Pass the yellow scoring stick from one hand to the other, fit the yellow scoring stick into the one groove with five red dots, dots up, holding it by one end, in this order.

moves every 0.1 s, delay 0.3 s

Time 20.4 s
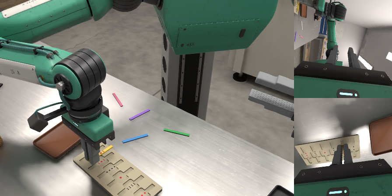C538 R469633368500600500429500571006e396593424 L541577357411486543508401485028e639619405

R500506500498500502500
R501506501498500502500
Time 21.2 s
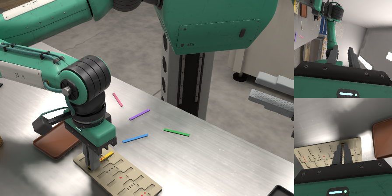C538 R469637368497600496429500571006e396594424 L541577357411486543508401485028e639619405

hold
R500499501
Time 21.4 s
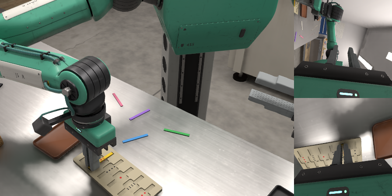C538 R469637368497600496429500571006e396594424 L541577357411486543508401485028e639619405

hold
R500499502500500500510
R501499501500500500507
R501499501
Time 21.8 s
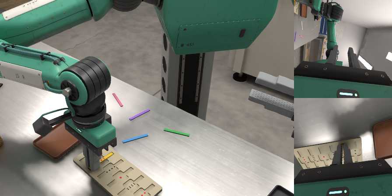C538 R469637368497600496429500571006e396594424 L541577357411486543508401485028e639619405

hold
R500498501
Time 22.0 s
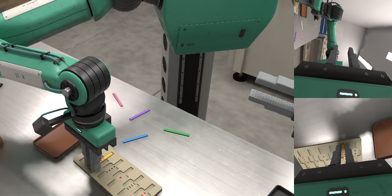C538 R469637368497600496429500571015e396594424 L541577357411486543508401485028e639619405

R501492501
R501484501
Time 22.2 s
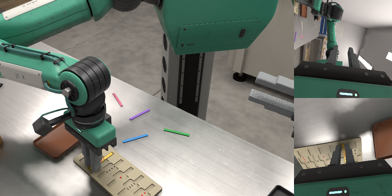C538 R469637368497600496429500571013e396594424 L541577357411486543508401485028e639619405

R502472502
R502463502
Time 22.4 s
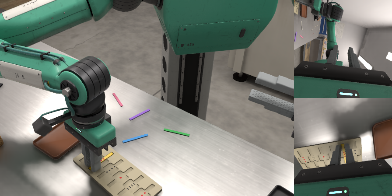C538 R469635368497600496429500571013e396594424 L541577357411486543508401485028e639619405

R502460502
R502464502e504492489
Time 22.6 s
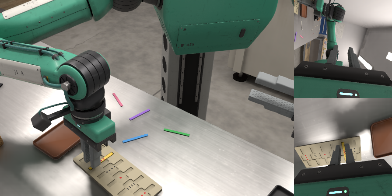C538 R469631368497600496429500571013e397593423 L541577357411486543508401485028e639619405

R501474501e503490491
R501484501e502492494
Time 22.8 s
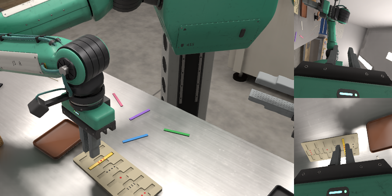C538 R470620368497600496429501571013e397592421 L541577357411486543508401485028e639619405

R501492502e501497497
Re501499498
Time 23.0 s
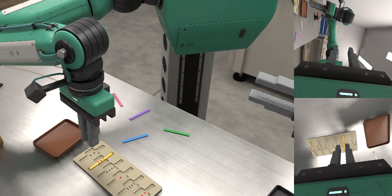C538 R470616368497600496429501571013e398589420 L541577357411486543508401485028e639619405

hold
hold
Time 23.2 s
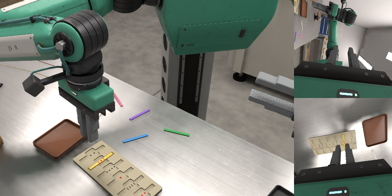C538 R470615368497600496429500571013e398588419 L541577357411486543508401485028e639619405

hold
hold
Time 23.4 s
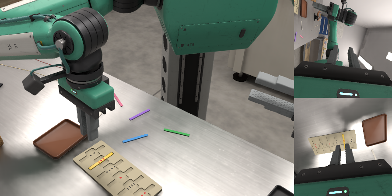C538 R470615368497600496429500571013e398588419 L541577357411486543508401485028e639619405

R501499500
hold
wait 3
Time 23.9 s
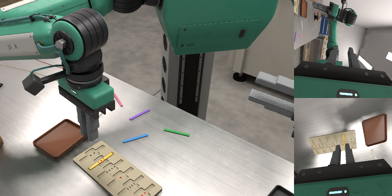C538 R470615368497600496429500571013e398588419 L541577357411486543508401485028e639619405

hold
hold
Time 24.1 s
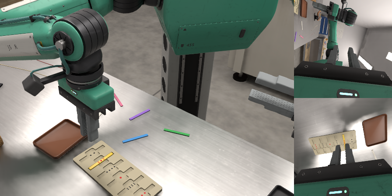C538 R470615368497600496429500571013e398588419 L541577357411486543508401485028e639619405

hold
hold
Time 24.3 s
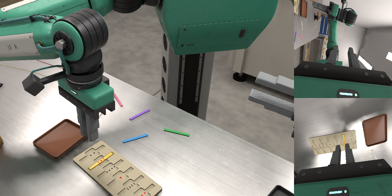C538 R470615368497600496429500571013e398588419 L541577357411486543508401485028e639619405

hold
hold
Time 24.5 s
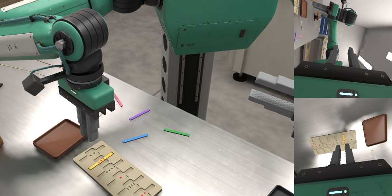C538 R470615368497600496429500571013e398588419 L541577357411486543508401485028e639619405

hold
hold
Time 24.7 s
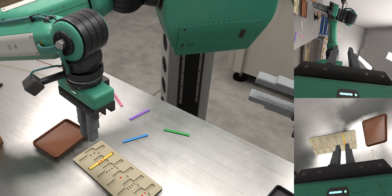C538 R470615368497600496429500571013e398588419 L541577357411486543508401485028e639619405

done
